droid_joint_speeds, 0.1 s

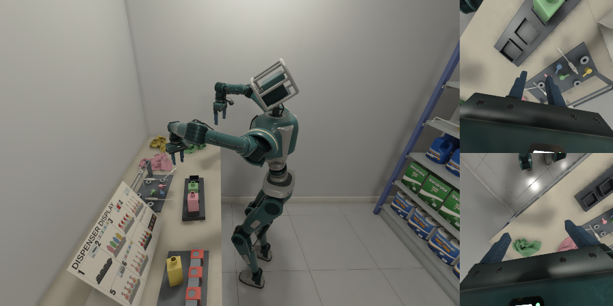R joints 112 34 -86 104 -68 101 -107, 401 -113 358, 0 0 -100, 0 100 0, 110. L joints -57 137 49 95 -67 71 -167, 491 253 220, 1 -1 -100, 47 88 0, 38. Torso joints 441. Base. Camera -160 1105 883, 32 -80 -50, -92 -39 4

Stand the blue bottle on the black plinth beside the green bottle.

[-0.01, 0.01, 0.00, -0.01, -0.01, 0.00, -0.02, 0.00, 0.41, -0.56, -0.38, 0.40, -0.15, 0.05, 0.88, 0.62, 0.000, 0.000, 0.000, 0.00]
